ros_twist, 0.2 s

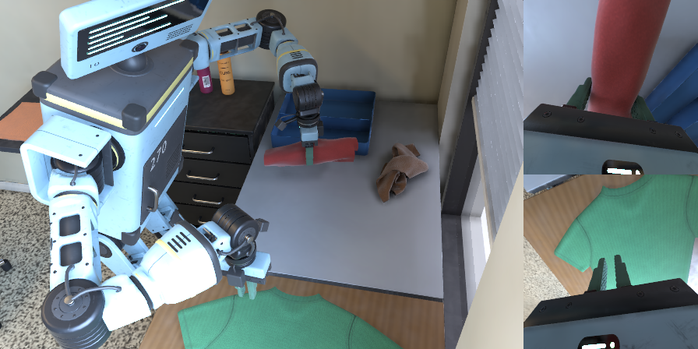R 398 -295 161, 1 0 -100, 100 -4 1, 15. L 416 269 99, 0 0 -100, -30 95 0, 61. Base. Camera 670 -860 1038, -26 71 -66, 96 27 -8

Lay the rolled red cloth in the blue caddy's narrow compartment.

right_twist: {linear: {x: 0.000, y: 0.000, z: 0.000}, angular: {x: 0.00, y: 0.00, z: 0.00}}
right_gripper: {position: 0.015}
left_twist: {linear: {x: -0.005, y: 0.176, z: 0.034}, angular: {x: 0.00, y: -0.01, z: -0.91}}
left_gripper: {position: 0.051}
cmd_vel: {linear: {x: 0.000, y: 0.000}, angular: {z: 0.00}}
